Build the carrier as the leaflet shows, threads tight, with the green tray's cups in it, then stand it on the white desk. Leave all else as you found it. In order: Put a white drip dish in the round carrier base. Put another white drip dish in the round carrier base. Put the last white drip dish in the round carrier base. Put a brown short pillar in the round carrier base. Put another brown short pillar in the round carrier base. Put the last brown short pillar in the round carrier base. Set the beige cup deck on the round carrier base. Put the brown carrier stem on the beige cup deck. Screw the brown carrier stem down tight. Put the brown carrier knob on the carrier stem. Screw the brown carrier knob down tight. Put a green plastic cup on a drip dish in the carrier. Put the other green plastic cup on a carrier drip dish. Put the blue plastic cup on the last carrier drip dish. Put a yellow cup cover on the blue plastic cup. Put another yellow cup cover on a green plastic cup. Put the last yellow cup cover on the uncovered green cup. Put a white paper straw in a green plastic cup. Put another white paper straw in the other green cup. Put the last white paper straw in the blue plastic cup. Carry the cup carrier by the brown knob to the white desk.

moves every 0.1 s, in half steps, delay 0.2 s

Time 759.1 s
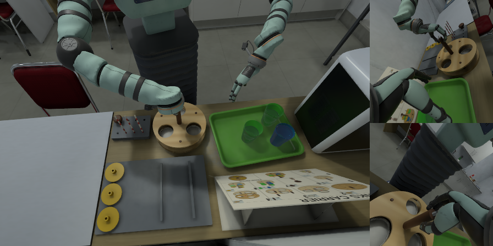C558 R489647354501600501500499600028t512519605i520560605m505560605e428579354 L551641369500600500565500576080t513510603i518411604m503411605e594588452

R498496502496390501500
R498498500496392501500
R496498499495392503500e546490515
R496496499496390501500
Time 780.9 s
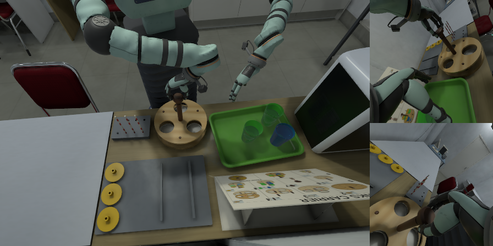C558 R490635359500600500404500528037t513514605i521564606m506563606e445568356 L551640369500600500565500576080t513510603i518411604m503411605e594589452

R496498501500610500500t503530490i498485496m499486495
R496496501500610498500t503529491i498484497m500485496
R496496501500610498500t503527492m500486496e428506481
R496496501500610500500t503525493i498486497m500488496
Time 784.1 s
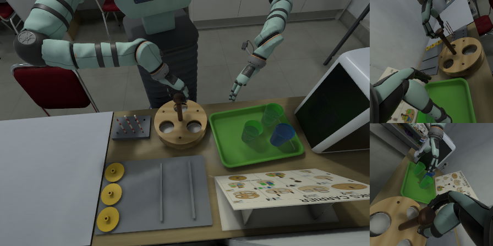C558 R490635359498600500597501476046t513510605i520568605m505569605e398570352 L550640369500600500565500576080t513510603i518411604m503411605e594588452

R501496496500420498500
R501494496500422498500
R498496500502414500500
R497496504502400500500t500501500
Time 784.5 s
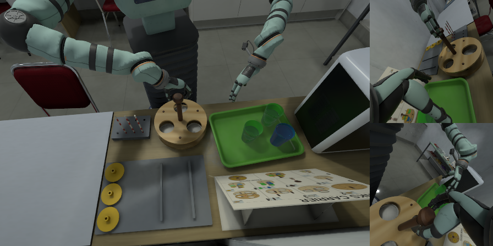C558 R490635358499600499593501538049t513508605i520570605m506570605e403562350 L551640369500600500565500576080t513510603i518411604m503411605e594589452

R499496504502392500500
R500498502502390500500
R500498502502392500500
R499498504500392502500
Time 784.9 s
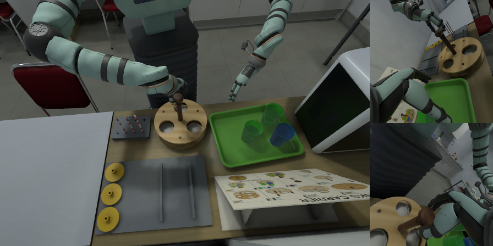C558 R490635358500600500538500593048t513509605i520570605m506570605e416570350 L550640369500600500565500576080t513510603i518411604m503411605e594589452

R498496502498390502500e597490515
R496498501498390502500
R498498502498390502500
R498498502498390502500
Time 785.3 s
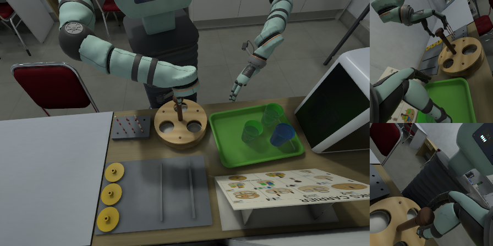C558 R490635359501600501457500590048t513509605i520570605m506570605e435569353 L551640369500600500565500576080t513510603i518411604m503411605e594588452

R496496499496390501500t499505500i500495500m500495500
R496498499496392499500
R498498500498416500500t500505500i500495500m500495500
R498498500498460502500t500504500i500495500m500495500
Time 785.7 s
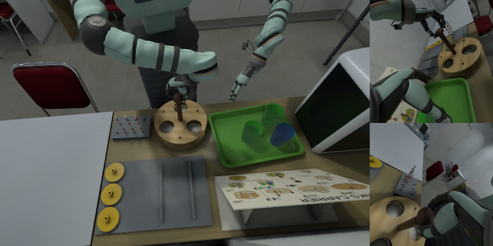C558 R490635359501600501408500539043t513511605i520567605m506567606e444568355 L551640369500600500565500576080t513510603i518411604m503411605e594588452

R496500501498514502500t500505499i500497500m500497499
R496500501498568500500t501517497i499492499m499492498
R498498500498600500500t503529491i498487497m499487495
R498498500500610500500t504532490i498486496m499486495
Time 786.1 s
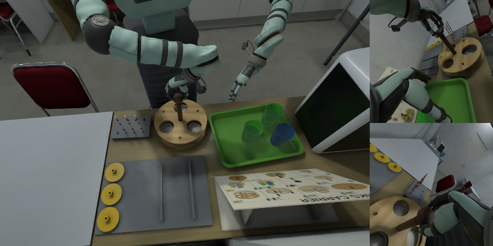C558 R490635359500600500403500526037t512514604i520564605m506563605e445569356 L551640369500600500565500576080t513510603i518411604m503411605e594588452

R496498499500610500500t504531490i498483496m500485495
R494496501500610500500t504529491i498484496m500486496
R494496501500610500500t504526492i498486497m500488496
R494498501500610500500t504522494i499489498m500490497e414504483
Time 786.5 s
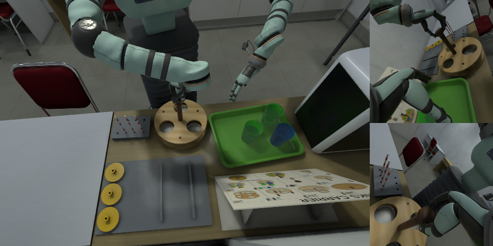C558 R490635359500600500453500588034t511516604i520563605m505562605e439569354 L551640369500600500565500576080t513510603i518411604m503411605e594588452

R496498501500610498500t503517496i499491498m500493498
R496496501500610498500t503514498i499493499m500494499
R494498501500610498500t503512498i499494499m500495499e411490499
R494498501500610498500t503511498i499495499m501496499
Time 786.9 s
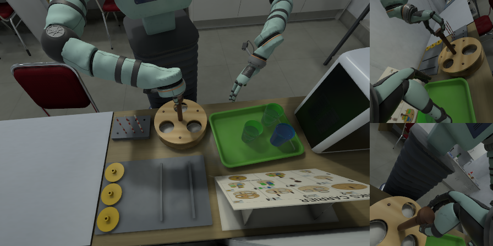C558 R490635358499600499534501594035t511515604i520563605m505562605e420570350 L551640369500600500565500576080t513510603i518411604m503411605e594589452

R494498501500602498500
R495498503500590498500t503516497i499492499m500493498
R495498505500580498500t504522495i498487498m500489497
R495498507502578498500t504527493i498485497m500487496e472518508
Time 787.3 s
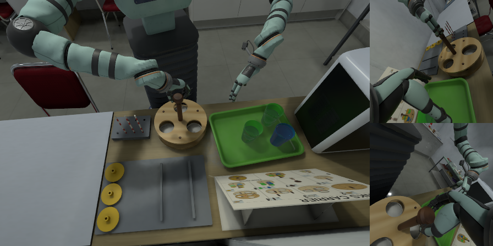C558 R490635358499600499594502534035t512515604i520564605m505563605e403562350 L551640369500600500565500576080t513510603i518411604m503411605e594589452

R497498508502584498500t504525493e463576519
R497498506500592500500t506524494i499487497m500488497e479584519
R497498506498600500500t506521495i499488498m500489497
R499498504498608498500t506519496i498489498m500490498
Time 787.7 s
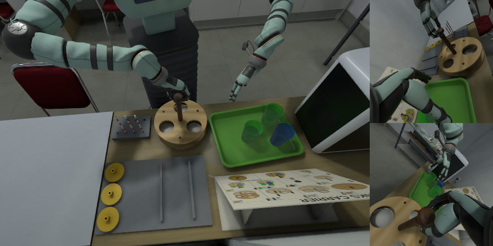C558 R490635358498600501596502472034t511516604i520563605m505563605e398571353 L551640368500600500565500576080t513510603i518411604m503411605e594588452

R499498504498610498500t505517496i498490498m500491498
R501496504496596499500t504515497m500492498
R501496504496554499500t502514497i499491498m500493498
R501496504
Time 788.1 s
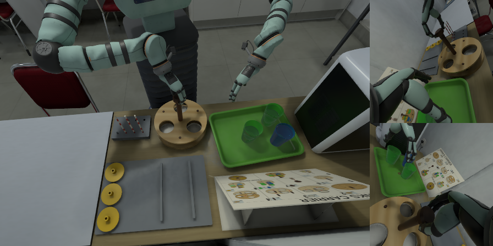C558 R489635358500600501554501416035t513516604i520564605m505563605e404582355 L550640369500600500565500576080t513510603i518411604m503411605e594588452

Rt503515497
Rt503517497i499490499m500492498
Rt502512498i499493499m500494499
R501494504500500500500t500503500i500498500m500499500
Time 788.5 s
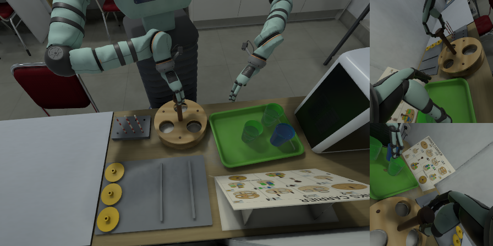C558 R490635358500600500542500409035t512515604i520564605m505563605e409586356 L550640369500600500565500576080t513510603i518411604m503411605e594589452

R501494504500486500500t500499500i500501500m500501500
R500496502500444500500t500498500i500501500m500501500e461468492
R500496502500408500500t501498500i500502500m500502500
R497496504500394500500t500498500i500502500m500502500
